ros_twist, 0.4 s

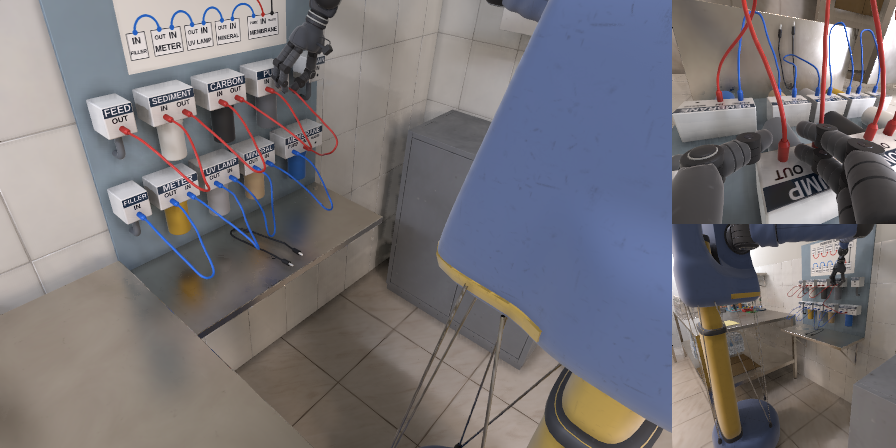R 903 -129 1219, 21 35 -91, -7 94 35, 27, tips 0 -26 177, 15 24 178, -15 24 178. Base. Camera -124 678 1644, 58 -58 -57, -69 -73 4

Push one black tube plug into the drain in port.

twist: {linear: {x: -0.141, y: -0.044, z: 0.044}, angular: {x: -0.15, y: -0.09, z: 0.54}}
gripper: {position: 0.025}
thumb: {thumb_x: 0.000, thumb_y: 0.004, thumb_z: 0.001}
index: {index_x: 0.000, index_y: -0.003, index_z: 0.001}
middle: {middle_x: 0.000, middle_y: 0.001, middle_z: 0.002}
cmd_vel: {linear: {x: 0.000, y: 0.000}, angular: {z: 0.000}}
